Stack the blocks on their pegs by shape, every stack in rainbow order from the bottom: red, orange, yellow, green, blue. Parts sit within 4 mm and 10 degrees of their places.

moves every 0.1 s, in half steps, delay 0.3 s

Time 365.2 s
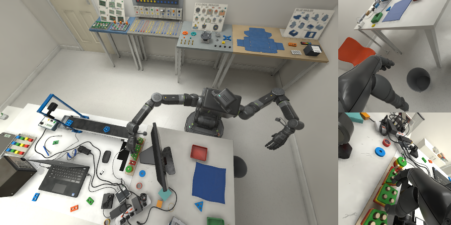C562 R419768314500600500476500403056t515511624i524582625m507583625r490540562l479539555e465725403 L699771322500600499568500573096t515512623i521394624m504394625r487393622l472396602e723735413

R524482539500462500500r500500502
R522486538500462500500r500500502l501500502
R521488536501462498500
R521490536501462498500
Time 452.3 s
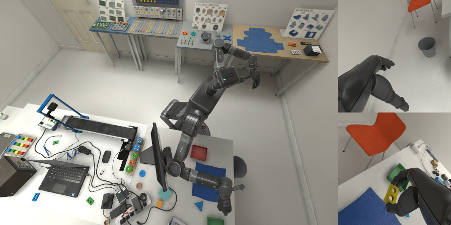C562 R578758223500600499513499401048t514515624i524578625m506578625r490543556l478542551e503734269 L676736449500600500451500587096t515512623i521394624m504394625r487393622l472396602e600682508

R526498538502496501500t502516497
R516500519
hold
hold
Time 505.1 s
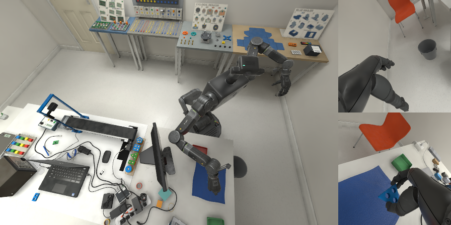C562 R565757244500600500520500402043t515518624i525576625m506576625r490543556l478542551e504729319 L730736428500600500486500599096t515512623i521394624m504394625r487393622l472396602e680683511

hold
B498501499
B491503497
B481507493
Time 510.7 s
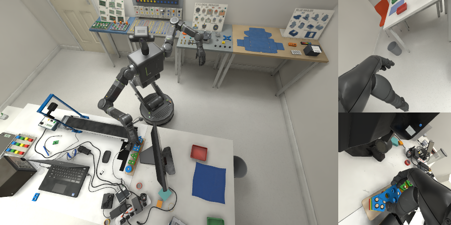C562 R423757323501600500533500405044t516517624i524576625m506576625r490543556l478542551e352729389 L563736527501600500473500596096t515512623i521394624m504394625r487393622l472396602e501683602

B497490504
hold
hold
hold
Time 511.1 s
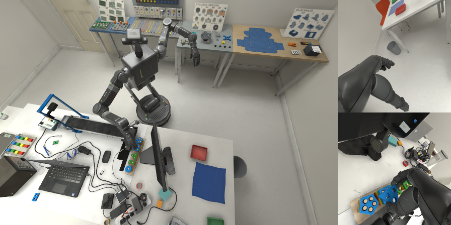C562 R419757318501600500536500407044t516517624i524576625m506576625r490543556l478542551e347729382 L552736526501600500470500595096t515512623i521394624m504394625r487393622l472396602e489683600

hold
hold
R497506480500502500500
R496514460500504500500
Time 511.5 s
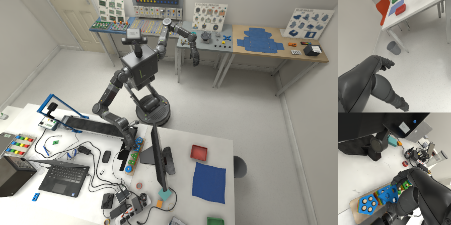C562 R420757318500600500536500407044t516517624i524576625m506576625r490543556l478542551e347729383 L553737527500600500470500595096t515512623i521394624m504394625r487393622l472396602e489683600

R494524442500506500500
R494532431500510500500
R493534429500510500500
R494534438499508502500
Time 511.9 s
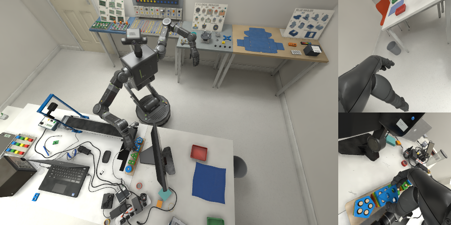C562 R419759313500600500534500406044t516517624i524576625m506576625r490543556l478542551e350731381 L552736527500600500470500595096t515512623i521394624m504394625r487393622l472396602e489683600

R494526453497506501500
R495520468498504499500
R498510482
hold
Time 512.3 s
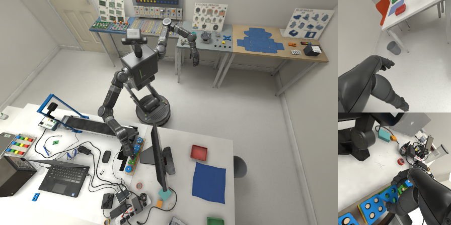C562 R417766299500600501528501404044t516517624i524576625m506576625r490543556l478542551e359734378 L552736526500600500470500595096t515512623i521394624m504394625r487393622l472396602e489683600

hold
hold
hold
hold
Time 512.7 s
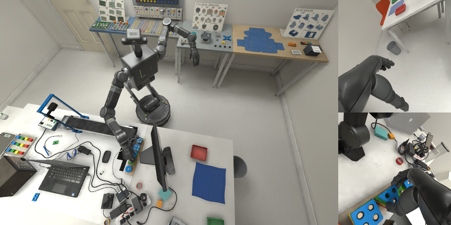C562 R417768296501600500527500404044t516517624i524576625m506576625r490543556l478542551e360735378 L552736526500600500470500595096t515512623i521394624m504394625r487393622l472396602e489683600

R500500500t500516497i497490498
R501502498499502502500
R501504498
R501508498
R500510500
R500512500
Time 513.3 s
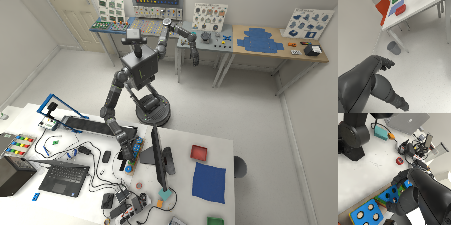C562 R416769295500600500526500403044t515517624i524575625m506576625r490543556l478542551e360735378 L552736526500600500470500595096t515512623i521394624m504394625r487393622l472396602e489683600

R500512500
R501510498
R503508499500502500500
hold
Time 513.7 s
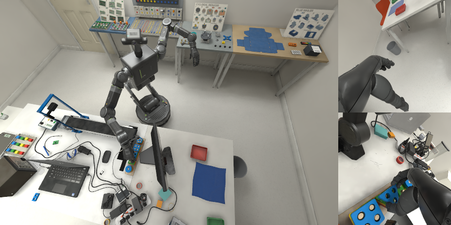C562 R416771295500600500526500403044t515517624i524575625m506576625r490543556l478542551e360736379 L552736526500600500470500595096t515512623i521394624m504394625r487393622l472396602e489683600

R500500500
hold
hold
hold
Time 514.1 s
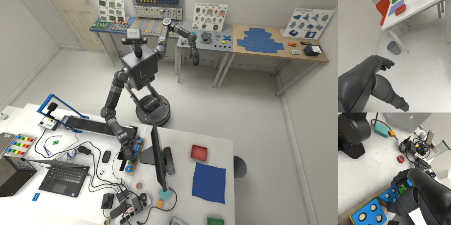C562 R417773295500600500525500403044t515517624i524575625m506576625r490543556l478542551e360736379 L552736526500600500470500595096t515512623i521394624m504394625r487393622l472396602e489683600

Rt501512498i498493499m501494499
Rt500504500i499498500m500498500
Rt500499500i500501500m500501500
Rt500499500i500501500m500501500
Rt500498500i500502500m501502500
